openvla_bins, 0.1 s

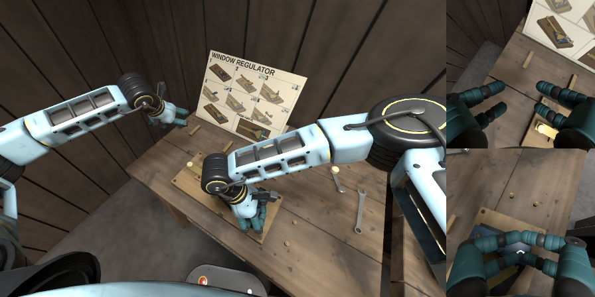R 103 191 486, 52 62 59, -21 76 -62, 0, tips 19 -6 108, 19 7 109, -19 9 110, -19 -10 110. L -178 -94 625, 12 18 98, 99 3 -13, 40, tips 19 28 112, 19 -28 112, -19 -28 112, -19 28 112. Base. Camera 1369, 0 -63 -77

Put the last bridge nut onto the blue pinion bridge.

128 129 130 128 127 129 0 128 128 128 128 128 128 128 128 128 128 128 128 128 128 128 128 128 128 91 128 128 128 128 128 128 128 128 128 128 128 128 128 128 128
